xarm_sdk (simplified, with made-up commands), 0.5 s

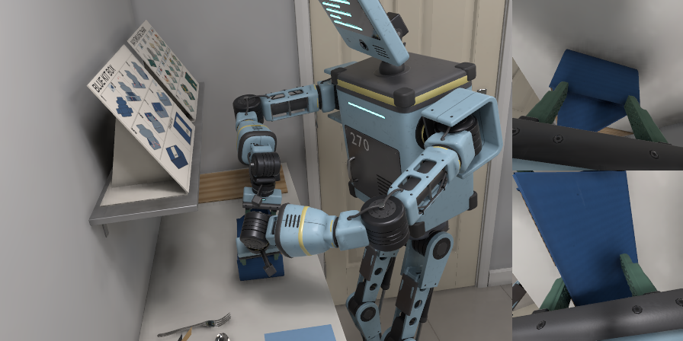R 441 -72 979, 18 -7 -98, 90 -39 20, 62. L 493 39 952, -20 -54 -82, 95 -32 -2, 80. Base. Camera 881 1090 1759, -33 -84 -43, -91 41 -11
right.set_servo_cartesian([440.7, -72.0, 978.9, 168.7, -0.2, 66.4])
right.set_gripper_position(477)
left.set_servo_cartesian([493.1, 39.4, 952.2, -178.6, 35.0, 72.0])
left.set_gripper_position(619)
base.move(0.0, 0.0, 0.0)

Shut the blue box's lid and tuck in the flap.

right.set_servo_cartesian([429.2, -67.0, 972.2, 168.4, -0.4, 67.3])
right.set_gripper_position(469)
left.set_servo_cartesian([493.3, 40.2, 936.8, -180.0, 34.1, 71.2])
left.set_gripper_position(618)
